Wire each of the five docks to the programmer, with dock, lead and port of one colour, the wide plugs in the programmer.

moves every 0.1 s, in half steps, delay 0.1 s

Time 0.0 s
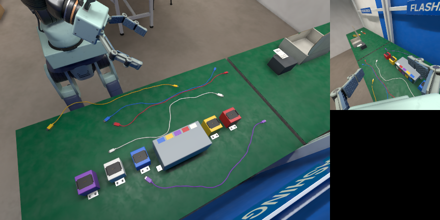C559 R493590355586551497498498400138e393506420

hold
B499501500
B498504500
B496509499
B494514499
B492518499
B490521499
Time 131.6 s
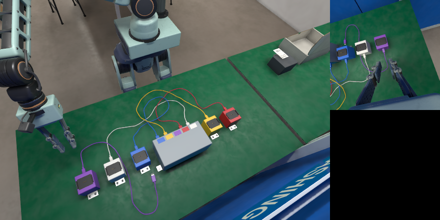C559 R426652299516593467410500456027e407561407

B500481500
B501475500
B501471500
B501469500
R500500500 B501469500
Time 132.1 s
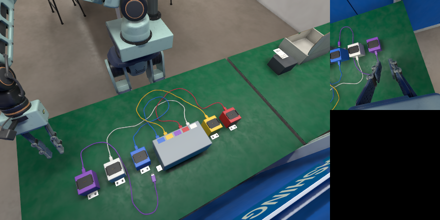C559 R415652293516593467410500456027e397561402

B501470501
B501474501
B501481500
B501488500
hold
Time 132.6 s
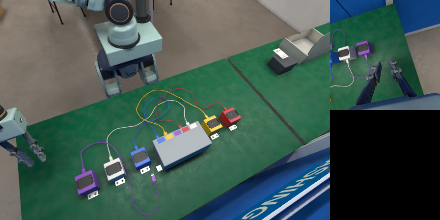C559 R403652286516593467410500456027e384561395

hold
hold
hold
hold
hold
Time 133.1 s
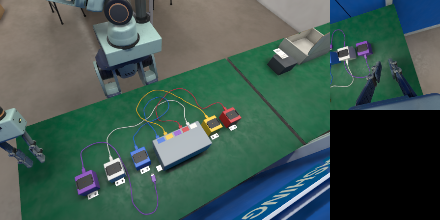C559 R403652286516593467410500456027e383561394

R523504496500498500500
R546506493500494500500
R554506491501482502500
R548506492501470502500
R542506493503464501500
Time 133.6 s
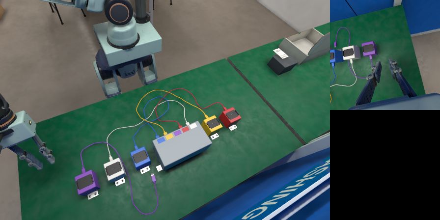C559 R412653284519593469415500447027e384561391

R540506494503462501500
R541504491500462500500
R539506492500464500500
R539504492501464502500
R541504491501462502500
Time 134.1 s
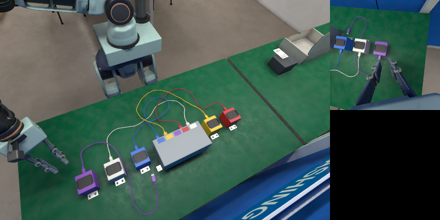C559 R423654283527594479439500421027e385568383

R541504491501462502500
R541504491501464502500
R541502491501464502500
R540502490501464502500
R540502490501464502500
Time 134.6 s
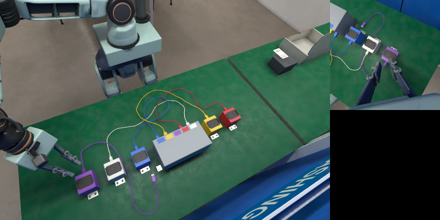C559 R435655281531594490471500404027e389574373

R541504491501464502500
R541502491501464502500
R541500491499464503500
R541500491499462503500
R540502490499462503500
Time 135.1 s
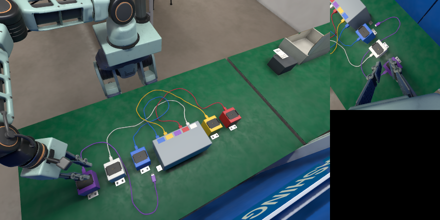C559 R446656278531595502505500400027e396577362

R542502489499464503500
R543500490499464503500
R543498490501464502500
R543500490501464502500
R543500490498464501500
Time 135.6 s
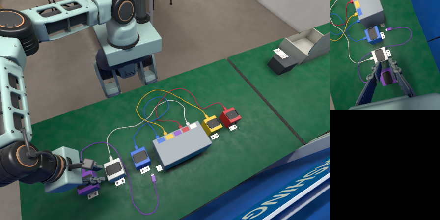C559 R458656276527596512540501408027e407580351

R537500493498466501500
R522500495498478501500
hold
R500500500
hold
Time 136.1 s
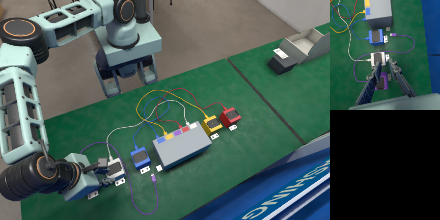C559 R464656274523596516558500419027e415582345

hold
hold
R519500497500484500500
R537502493499468503500
R545506491499464503500
R543506490498464501500
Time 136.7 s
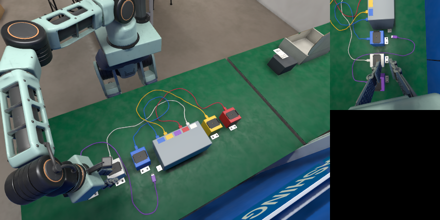C559 R467656274522596518564500423027e420582343

R539508492498464501500
R544510492498462501500
R544512492498462501500
R542512493496462502500
R540514494496464502500
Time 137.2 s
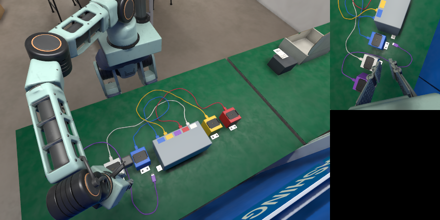C559 R480658272512596523589500454027e434585336

R538516495498464501500
R538520495498464501500
R538522495498464501500
R537522496498462501500
R537524496497462499500
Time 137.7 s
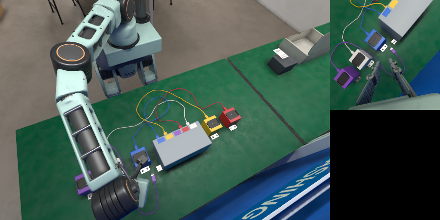C559 R490663271504597524599500484027e448588332

R537524496497464499500
R537524496497464499500
R537526496498466501500
R535526497498470501500
R529520498497482499500
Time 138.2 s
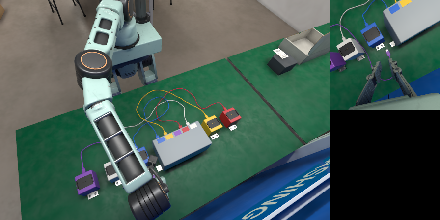C559 R501670270495597522597500523027e461593331

R520514498497492499500
R509510500
R506508499
R502506499
hold
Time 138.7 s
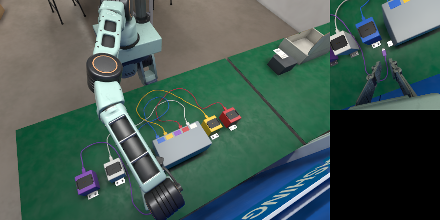C559 R506674270493598521595500531027e466595331

R500502500
hold
hold
hold
R496514518
R491530534
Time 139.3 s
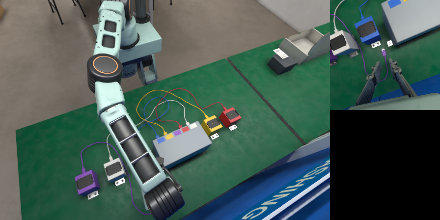C559 R506675270493598520595500531027e466595331

R489542538
R494548531502500499500
R498542517
R498530505
R500518500
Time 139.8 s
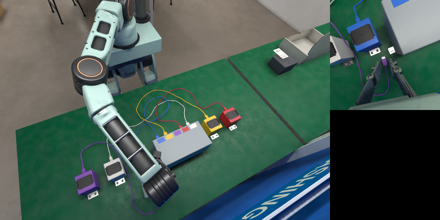C559 R504685277493598521595500531027e455598331

R500510500
R500504500
hold
hold
R500502500500500500473
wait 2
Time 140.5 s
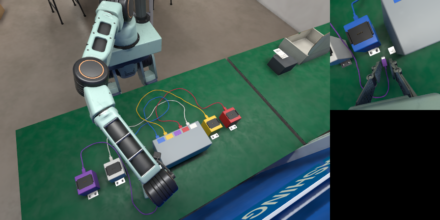C559 R504688278493598521595500531027e456599331

hold
hold
hold
hold
hold
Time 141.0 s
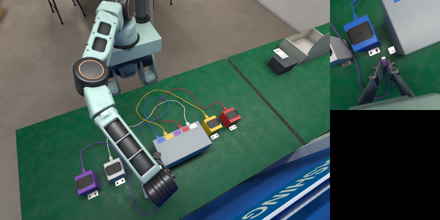C559 R504688277493598521595500531014e456599331

R500476500
R500448500
R498418501
R500402500e490456503
R501394502
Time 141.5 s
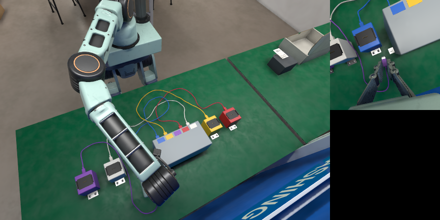C559 R504677277493598520595500531014e454593332

R503396505501506502500
R509408509501520502500
R516426512502532499500
R520436516502536499500
R524440519500538500500
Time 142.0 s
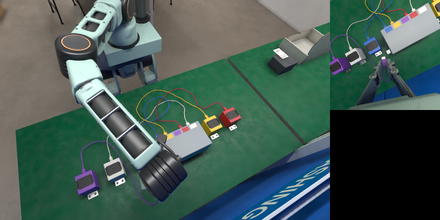C559 R505653279495598521598500521014e452581333

R528442521500538500500
R527444524502538499500
R528446526502538499500
R530448529502538499500
R530452534500536500500
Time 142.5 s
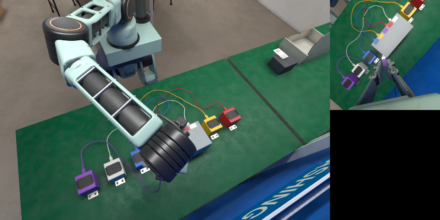C559 R513635285504598521598500482014e450571336

R529454537500538500500
R529454541502538499500
R529456545502538499500
R527462549502538499500
R527464554502538499500
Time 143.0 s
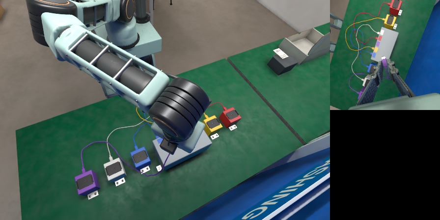C559 R521622296511598519586500448014e445561340

R523470556502538499500
R519478560500538500500
R512486564500538500500
R505494568502538499500e462466534
R493506567502538499500
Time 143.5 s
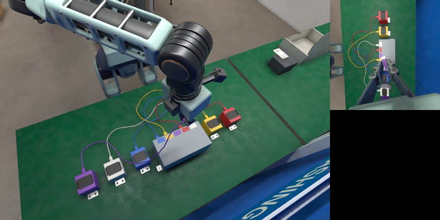C559 R527615312517598513562500421014e438549348

R487516564502536499500
R479524562502538499500
R479524553502534499500
R486516533502522499500
R494506510
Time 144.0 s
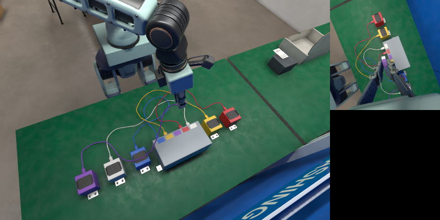C559 R523619329522597506530500405014e427540360

hold
R500500500
hold
hold
R502498499
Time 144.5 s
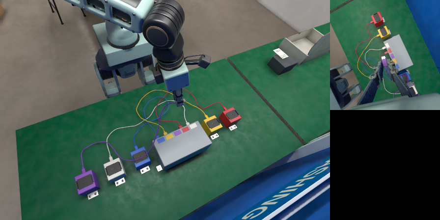C559 R522620331522597506527500404014e426539361

hold
hold
hold
R487514523500516500500
R478528546500532500500
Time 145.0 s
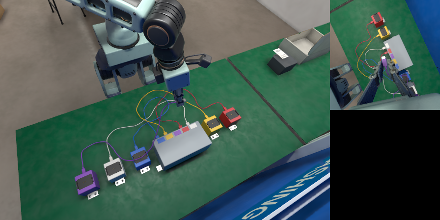C559 R522620331522597506526500403014e426539361

R473532558498538501500
R473532556500538500500
R478536551502538499500
R479540545502538499500
R490546524500536500500
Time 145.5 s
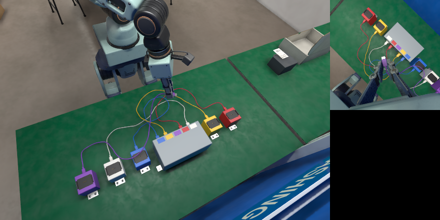C559 R515630346523597497489500401014e422529376

R503552501501536502500
R514560483503538501500
R519560476500538500500
R517562477497538499500
R515564481497538499500
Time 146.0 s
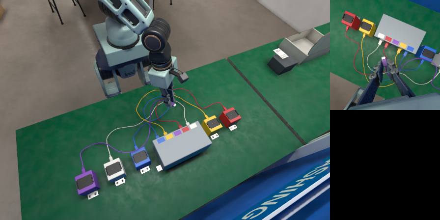C559 R517646344520598491455501411014e436522376

R514564488497538499500
R510564497498538501500
R497564515498536501500
R484562529498536501500
R481554533500534500500
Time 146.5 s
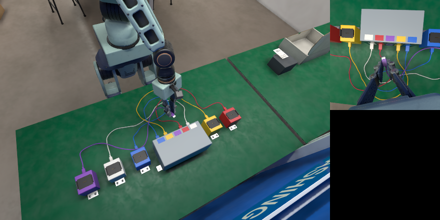C559 R519662343516597484429500429014e460521371

R481552531500532500500e550516484
R485548518500530500500e522530461
R495538496500526500500
R506526481500518500500
R512512475
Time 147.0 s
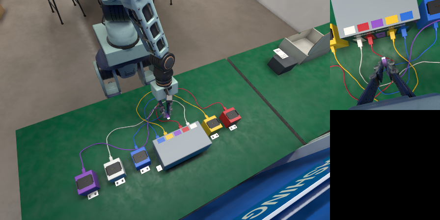C559 R515677348510597480412500453014e473526365

R511502478
R507500485
R503500489
R502500495
R501500497
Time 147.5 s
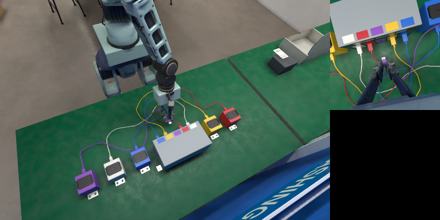C559 R517678344510597480411500455014e474529363

hold
hold
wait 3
R507500483500502500500
R510500465
R514500458500502500500
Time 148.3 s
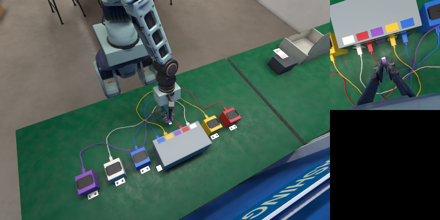C559 R518678342510597480411500455014e474529363

R513500461
R511498471
R507498480
R504500491
hold
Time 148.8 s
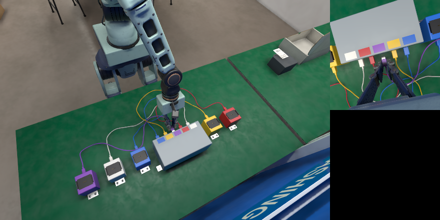C559 R521678333510597480410500456014e475531360

hold
R500498500500502500500
hold
hold
hold
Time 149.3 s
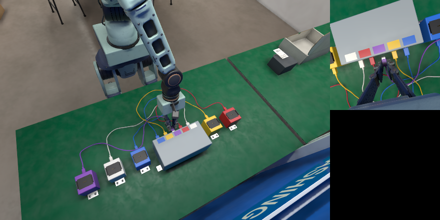C559 R521678333510597479410500457014e475531360

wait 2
R503500496
R504500491
R506500490
R504500491
R503500489
R506500485
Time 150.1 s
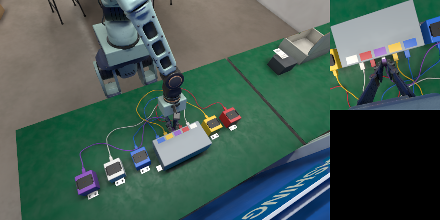C559 R522678331510597480410500457014e474532359

R509500479
R514500472
R517500464
R519500460
R519502460
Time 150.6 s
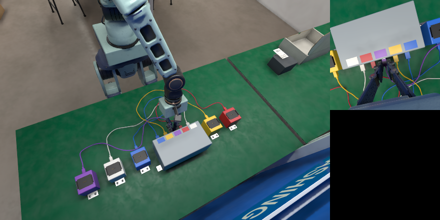C559 R523677330508598482410500457014e473534357

R515500469
R511500478
R505502488
R503500496
R498500501
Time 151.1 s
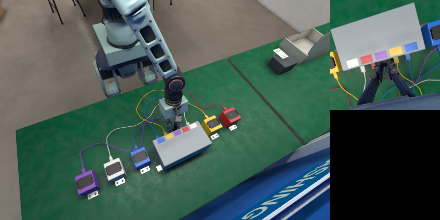C559 R523678329509598481410500457014e473534358

R499500503
hold
hold
R499500503500500500513
hold
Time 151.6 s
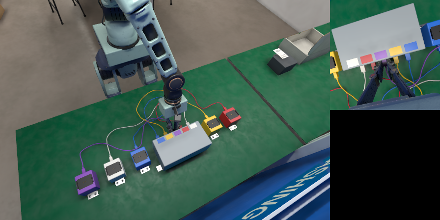C559 R523678329510597479410500456014e474533359

hold
R499500498
hold
hold
hold
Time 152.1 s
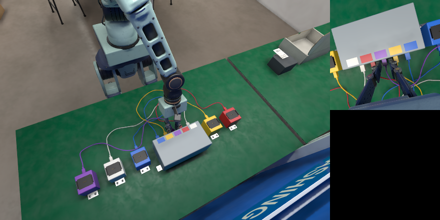C559 R523678330510597479410500456027e474532359

R495486512500500500522
R489468522
R485448531
R485436535
R484426534
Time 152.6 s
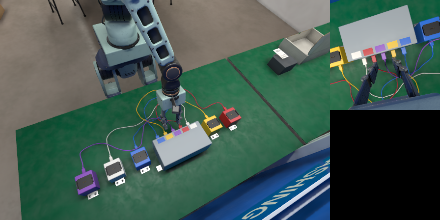C559 R520669335510597479410500457049e471527365

R483420532501500502500
R485422531
R486432528
R489448522
R493466515
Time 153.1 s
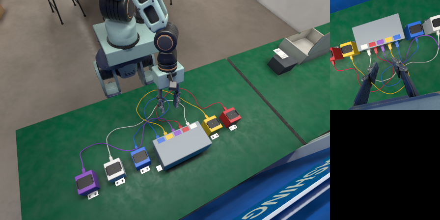C559 R516649343510597479410500457049e461514385

R497482506
hold
hold
hold
hold
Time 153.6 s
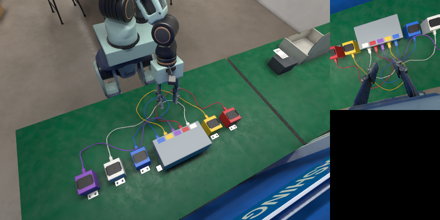C559 R515645344510597479410500456049e459511391

hold
hold
hold
hold
hold
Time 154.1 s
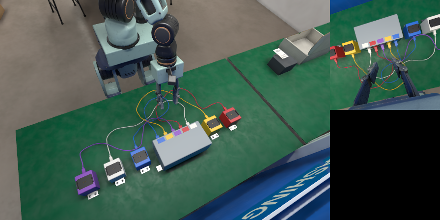C559 R515645344510597479410500456049e459511391

hold
hold
hold
hold
hold
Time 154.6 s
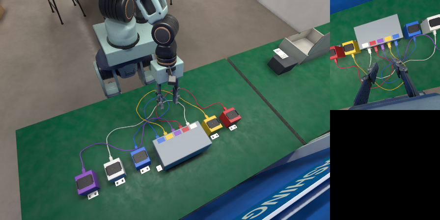C559 R515645344510597479410500456049e459511391

done
